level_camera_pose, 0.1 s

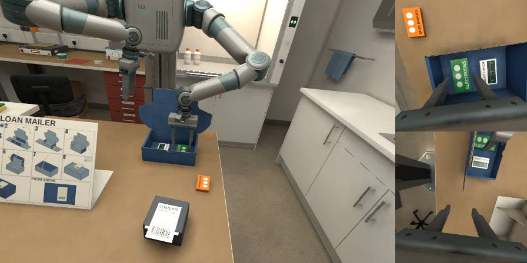R -296 347 855, -14 99 0, -6 -1 -100, 67. L -27 553 759, 0 100 0, -100 0 6, 70. Base. Camera 1388, 5 52 85, 100 -9 0
R426587464486599500494499400067 L493638440500600500400500506070 B500500500

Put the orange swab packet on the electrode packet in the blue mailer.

L494624436500600500400500506070
